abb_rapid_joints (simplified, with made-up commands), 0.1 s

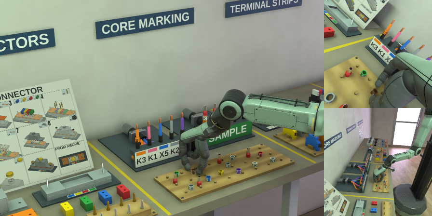R joints -26 8 85 -12 -58 25, 592 234 19, 0 5 -100, 100 10 0, 13, tips 19 34 148, 20 79 150, 8 52 89, -13 48 80. Torso joints 761. Base. Camera -478 1261 804, 71 -60 -37, -65 -76 -3
MoveAbsJ [-26.1,8.0,84.9,-12.0,-57.5,24.6], v10, fine, tool0;
g_MoveTo 12.6;
Set_thumb [19.0,33.8,148.3];
Set_index [20.5,78.7,150.2];
Set_middle [8.2,52.4,89.4];
Set_ring [-13.0,48.1,79.6];
Set_torso [761.2];
Set_base [0.0,0.0,0.0];

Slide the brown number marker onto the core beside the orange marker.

MoveAbsJ [-26.2,8.0,84.8,-12.3,-57.5,25.2], v20, fine, tool0;
Set_thumb [19.1,34.3,148.4];
Set_index [20.3,77.5,150.2];
Set_middle [8.2,52.5,89.2];
Set_ring [-13.0,48.1,79.0];
